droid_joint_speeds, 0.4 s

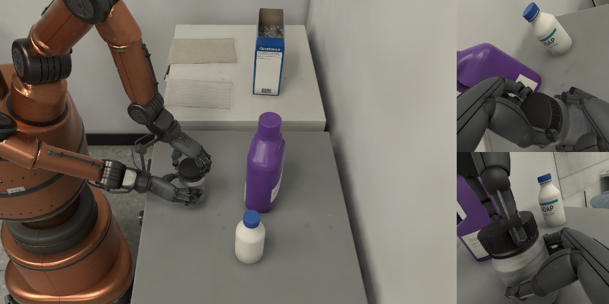R joints -45 115 37 57 -33 -26 42, 169 529 61, -54 75 -38, 81 58 0, 69, tips 13 1 105, 16 85 106, 3 82 105, -10 79 102. L joints 37 22 -34 138 2 -32 8, 175 531 125, -1 -1 -100, -26 -96 1, 60, tips 13 -5 104, 17 -77 107, 4 -79 105, -11 -76 102. Torso joints 235. Camera 953 620 1033, -68 1 -73, 1 100 1

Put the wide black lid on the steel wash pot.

[0.00, 0.00, 0.00, 0.00, 0.00, 0.00, 0.00, 0.33, 0.000, 0.000, 0.000, 0.000, 0.000, 0.000, 0.000, 0.000, 0.000, 0.000, 0.000, 0.000, 0.86, -0.05, 0.40, -0.26, -2.38, -0.13, 0.39, 0.44, 0.000, 0.000, 0.000, 0.000, 0.000, 0.000, 0.000, 0.000, 0.000, 0.000, 0.000, 0.000, 0.000]
